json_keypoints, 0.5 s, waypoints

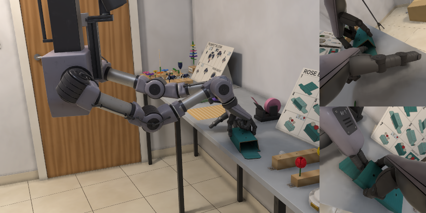R 682 -109 834, -14 -7 -99, 98 12 -15, 75, tips 18 13 125, 26 104 125, 5 102 125, -11 41 63, -27 38 57. L 692 11 790, 9 2 -100, -17 99 1, 96, tips 111 -8 76, 30 -144 96, 5 -155 100, -11 -38 59, -27 -36 54. Base. Camera 321 -1599 1419, 2 96 -28, 100 -4 -6
{"right": {"points": [698.8, -101.4, 952.8, 635.6, -114.8, 841.2, 728.4, -103.9, 827.4], "thumb": [17.7, 13.5, 124.8], "index": [25.8, 104.3, 124.7], "middle": [5.0, 101.7, 125.1], "ring": [-11.4, 40.9, 62.8], "little": [-27.2, 38.3, 56.7]}, "left": {"points": [681.9, 8.1, 909.1, 682.5, 68.0, 790.0, 702.2, -46.3, 789.2], "thumb": [110.6, -7.5, 75.8], "index": [30.4, -143.7, 96.4], "middle": [5.0, -155.1, 100.4], "ring": [-11.3, -37.8, 58.6], "little": [-26.8, -35.9, 54.3]}, "base": [0.0, 0.0, 0.000]}

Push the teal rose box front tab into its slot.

{"right": {"points": [698.4, -101.2, 952.1, 642.7, -113.8, 839.3, 720.8, -104.6, 827.7], "thumb": [19.3, 28.1, 123.3], "index": [25.6, 99.1, 126.5], "middle": [5.0, 96.8, 124.9], "ring": [-11.3, 41.0, 62.7], "little": [-27.0, 38.4, 56.7]}, "left": {"points": [681.2, 7.1, 899.0, 681.4, 68.3, 780.6, 700.8, -46.1, 778.3], "thumb": [110.3, -7.6, 76.0], "index": [29.6, -138.0, 102.4], "middle": [5.0, -161.8, 90.6], "ring": [-11.0, -37.9, 58.6], "little": [-26.4, -36.1, 54.3]}, "base": [0.0, 0.1, 0.000]}
